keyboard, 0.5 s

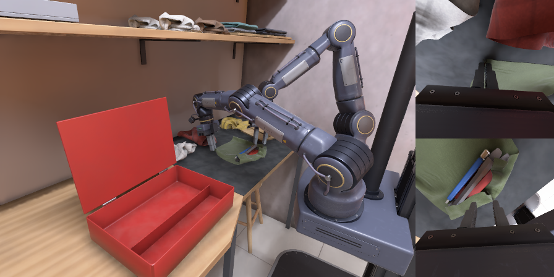R 238 392 948, -3 100 2, 99 3 17, 30. L 35 451 995, 24 95 -19, 63 -1 77, 3. Base. Camera 471, 1 38 93, 100 -2 0

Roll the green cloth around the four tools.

R> a16 w10 k1 e19 l1
